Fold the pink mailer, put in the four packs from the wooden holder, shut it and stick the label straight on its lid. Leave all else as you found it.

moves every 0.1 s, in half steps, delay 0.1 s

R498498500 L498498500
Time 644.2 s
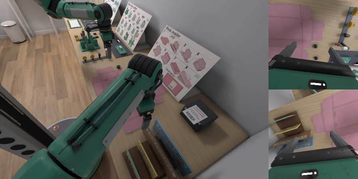C548 R512607316500600501464500593110e459559238 L465607421500600499464500593110e385562465

B498505500
B494516499
B489531497
B485543496
B482549495
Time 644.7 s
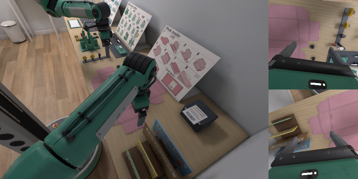C548 R507607321500600501465499594110e454559243 L460607426499600500465500594110e380562470

B482547496
B485540497
B490527497
B496512498
hold
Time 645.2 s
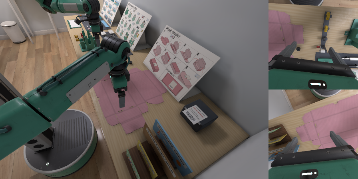C548 R490606338500600500466500594110e437559260 L446607444500600499466501594110e367562488

hold
hold
hold
hold
hold
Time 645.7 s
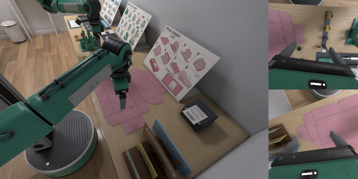C548 R491606337500600500466500594110e437559261 L446607443500600499466500594110e367562489

hold
hold
hold
hold
hold
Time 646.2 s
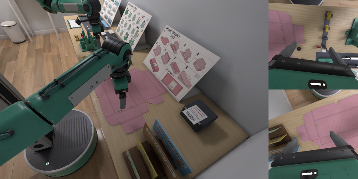C548 R492607337500600501466499594110e437559261 L447607443500600499466500594110e367562489

R498496500e506508501 Le504508501
R498496500e508516501 L498496500e508516503
Re510522502 L498496500e510522504
Re510524502 Le510526504
Re512528502 Le511530504
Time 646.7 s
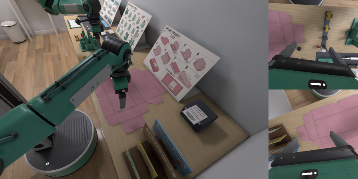C548 R491606337500600501466499594110e438561260 L447607443500600499466500594110e368565489

Re512532502 Le513532504
Re514532502 Le515532505
Re514532502 Le515532505
Re513532504 Le516532503
Re513530504 Le514530502
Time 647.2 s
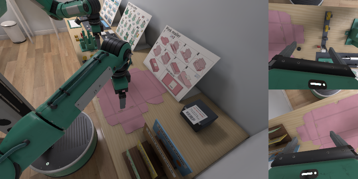C548 R491606337500600501466500594110e441570260 L447607443500600499466500594110e370573491

R498500502e513526504 Le514526502
Re511520504 L498500500e512520502
Re508516503 Le508516499
hold
hold
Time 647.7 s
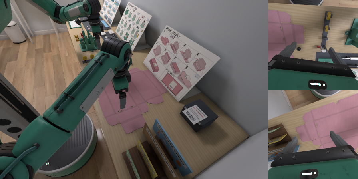C548 R491607337500600501466500594110e443576260 L447607443500600499466501594110e373580491

hold
hold
R529510511500498500466e527486509 L514508468500498500490e531496495
R561522521502494500500e547482522 L532516435500496500500e563488489
R585530527502492500500e547490543 L545520415500496500500e584478482
R592536532502492502500e543498558 L549520407500494500500e594470476
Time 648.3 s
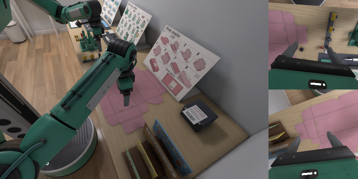C548 R498609339500600501464499593080e448574262 L450609436500600499465501594100e379579490

R590540532502492500500 L548520403500494498500e590480459
R580550530504492501500 L548522401500494498500e578500435
R559570523504492499500 L548522399e569512417
R536586512502492498500 L548522399500496500500e562512411
R513578504502494498500 L548528403500494498500e554512410
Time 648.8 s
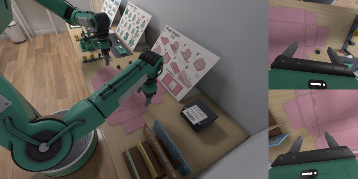C548 R520623347498600503458496590076e457574277 L464615410499600500460500592100e402576476

R502554500500496498500 L546540409498494498500e546510413
R496528499 L532564431498494498500
R496508501500498500500 L520582457500494498500
L507578481
L502556498498498498500
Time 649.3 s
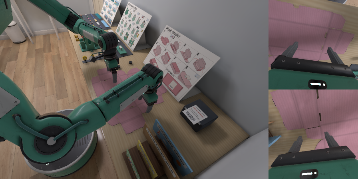C548 R522636347497600504454496589076e456577281 L474630389499600501455499589100e411580456

L497532504
hold
hold
hold
hold
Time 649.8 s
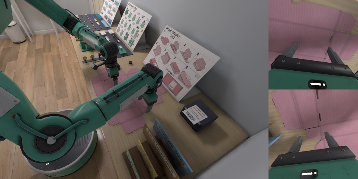C548 R522635348497600504454496589076e456577281 L475638388500600500454500589100e409582454

hold
R495494503
L495496503
hold
L498498502
hold
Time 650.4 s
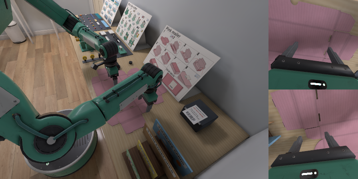C548 R522635348497600504454496589076e456577281 L475638388500600500454500589100e409582454

R498502500 L498500500
R498520502500500498500 L498512498
R495538503 L499524496500498500500
R495540503502500498500 L498528498
R498530502 L498526500500500500500
R498516502 L498524502
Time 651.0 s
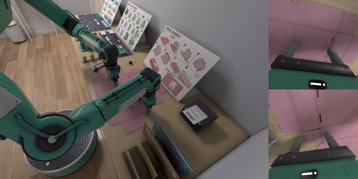C548 R522642348498600504454495589076e455578282 L475642388500600500454500589100e408583452

L498522502
L500520502
hold
hold
R494506509 L499524504
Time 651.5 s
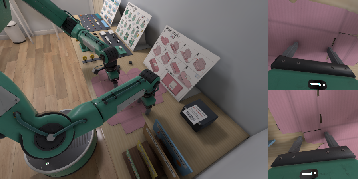C548 R522643348499600504454496589076e455579283 L475644387500600499454501589099e408584451

R491504517 L500530502
R488504520
R491502519
R494500513
R494496511
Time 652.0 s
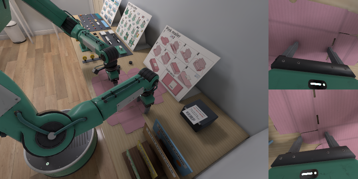C548 R521643350499600504454496589077e455579284 L475644387500600499454501589099e408584451

R494486513504500503500 L500530502
R494476513507500505500
R491468519511500506500
R488462524513500506500
R485464530515500509500
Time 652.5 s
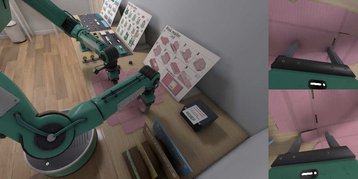C548 R520638351498600507455493589079e455578283 L475644387500600499454501589099e408584451

R485474528513500508500
R500508500506500503500
R515542470500498500500
R515552470
R506538489
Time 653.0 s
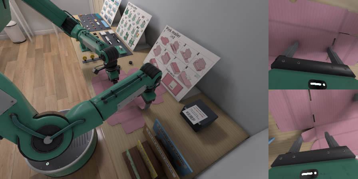C548 R521636351495599511454488588076e455578282 L475644387500600499454501589099e408584451

R494518509504500503500
R490498521506500503500
R492476521506502503500
R490462521506500503500
R487458530
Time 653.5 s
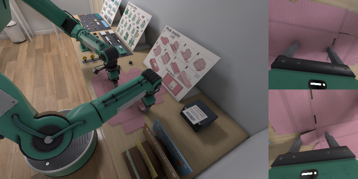C548 R520639351493599514455485588077e454579283 L475644387500600499454501589099e408584451

R483462538502500500500
R478470547
R475482552498500500500
R472500556
R475516552
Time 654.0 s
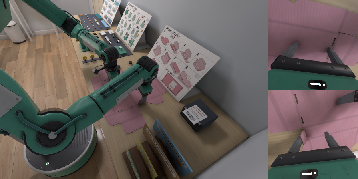C548 R515630362493599515455484588076e455580286 L475644387500600499454501589099e408584451

R478530543
R485538530502500500500
R491538519
R493526505502500500500
R486492489500500500500e498498479
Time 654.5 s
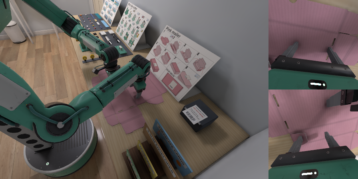C548 R509638372493599515455484588076e453583293 L475644387500600499454501589099e408584451

R475464469498500500500 Le500500498
R459464444496500497500
R444482425494500497500
R445498411494500499500
R452508404494500499500
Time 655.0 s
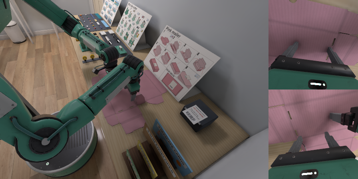C548 R499633359495599512454487588076e446583275 L475644387500600499454501589099e409583452

R456512403494500499500
R456514403494500499500
R457522407494500497500
R460530416494500497500
R475538445494500499500
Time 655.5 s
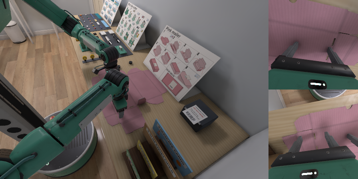C548 R488636336498600507454492589076e436578256 L475644387500600499454501589099e409583452

R491542480
R500528500498500500500
R502510502
hold
hold
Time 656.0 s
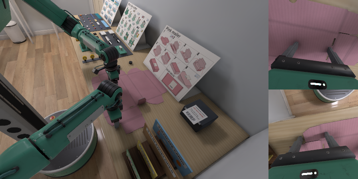C548 R484643329499600504454496589076e432577251 L475644387500600499454501589099e409583452

R497506508
R494504513
R491504519
R491502519
R494500513
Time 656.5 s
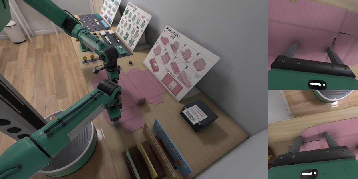C548 R483643331499600504454496589077e432578252 L475644387500600499454501589099e409583452

R496494511
R496486511504500503500
R494476513508500503500
R493468519511500506500
R490464523515500509500
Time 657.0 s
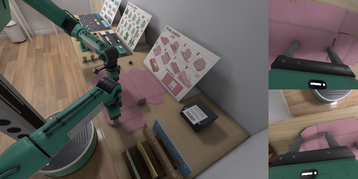C548 R483639331498600506455494589078e432578252 L475644387500600499454501589099e409583452

R487464530515498507500
R487472528511498506500
R502506500506500503500
R518540469500500500500
R515550470
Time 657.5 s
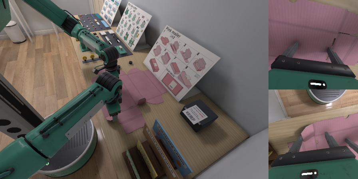C548 R483635332495599511455488588076e433576250 L475644387500600499454501589099e409583452

R506538491
R494520511506500503500
R490498521508500503500
R491478519506500503500
R493464519506500503500
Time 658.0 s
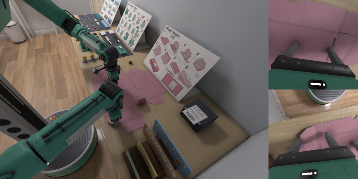C548 R483640332494599514455485588077e431577250 L475644387500600499454501589099e409583452

R487458530
R481460539
R475470548498500500500
R474484554
R474500556498500500500
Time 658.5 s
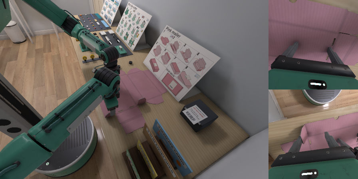C548 R478631341493599515455484588076e433578253 L475644387500600499454501589099e409583452

R475516552
R479530541
R485538530502498500500
R491536519
R498526510502500500500
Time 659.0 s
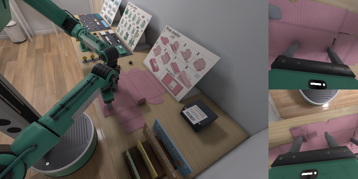C548 R472637352493599515455484588076e432585262 L475644387500600499454501589099e409583452

R515494505
R538464503498500500500
R568462496494500497500
R586478487494500497528
R586494462494500497500
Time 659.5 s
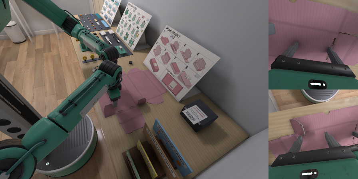C548 R482633353494599513454486588076e437584265 L475644387500600499454501589099e409583452

R574508436494500497500
R567514420494500497500
R563516418494500497500
R561522419493500495500
R556530426493500495500
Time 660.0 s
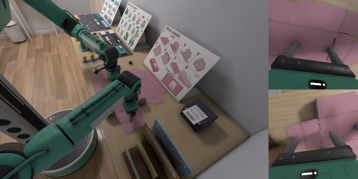C548 R502636334497600507454492588104e442578261 L475644387500600499454501589099e409583452

R534538455
R513540484496500499500
R500528498
hold
hold
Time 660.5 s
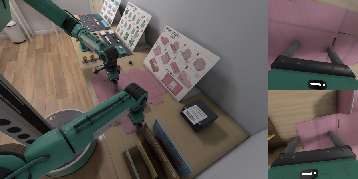C548 R508643326499600503454497589104e443577260 L475644387500600499454501589099e409583452

R497506506
R494502513
R491502519
R490500521502500500500
R494498513
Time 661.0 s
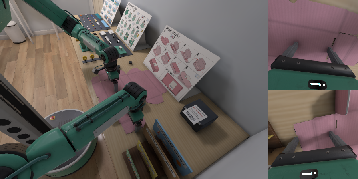C548 R507643328499600503454497589105e443577261 L475644387500600499454501589099e409583452

R494494509504500503500
R494486511506500503500
R494478511508500503500
R493470515509500506500
R491466519511500506500
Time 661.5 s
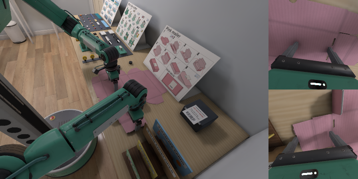C548 R507639328498600505454494589106e443577260 L475644387500600499454501589099e409583452

R488468524511500506500
R485470528511500506500
R484476534511500506500
R485486530
R500510498502498500500
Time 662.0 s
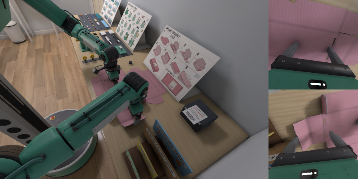C548 R504630333495599511455488588106e443575259 L475644387500600499454501589099e409583452

R518536467498498500500
R521552461496500499500
R511550473
R498532500498500498500
R490510521
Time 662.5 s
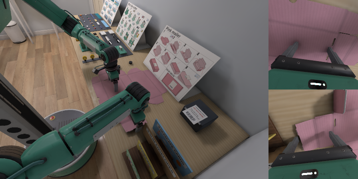C548 R507640327496600508454491589104e442576259 L475644387500600499454501589099e409583452

R489488527500500500500
R487474526
R484472536504500503500
R478480543506500503500
R475492550510498504500
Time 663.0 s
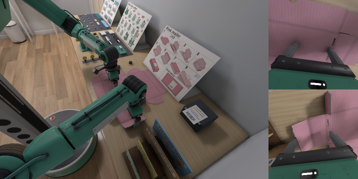C548 R504635333497600508455492589105e443577261 L475644387500600499454501589099e409583452

R475500548511498506500
R479506541511500506500
R481518537511500506500
R479530539513500508500
R489526530511500506500
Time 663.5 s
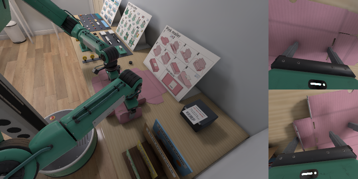C548 R499636343494599514455484588105e442580264 L475644387500600499454501589099e409583452

R512508512504500499500
R540490495498500489504
R551500487495502483500
R542520491493502483500
R527526499496500487500
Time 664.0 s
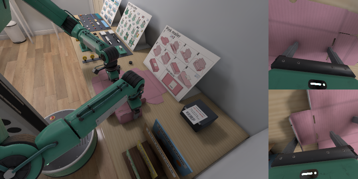C548 R506638344501599514455488588109e443581267 L475644387500600499454501589099e409583452

R513524504499500492500
R502514511
R495506515
R493504515e503500505
R493502517
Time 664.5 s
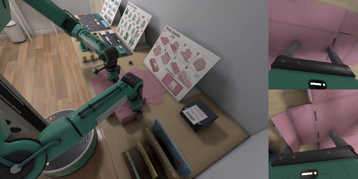C548 R508642345506599512455493589110e443582269 L475644387500600499454501589099e409583452

R493498517
R493492517
R493482517508500499500
R491476517513500496500
R491472519517500495500
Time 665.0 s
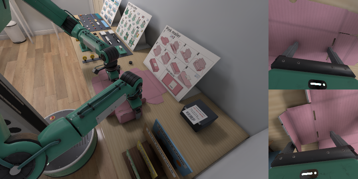C548 R508639345508599512455493589110e444581268 L475644387500600499454501589099e409583452

R490470523520500491500
R487468528524502488500
R484466534529502487500
R481472541525502494500
R478478543519500505500
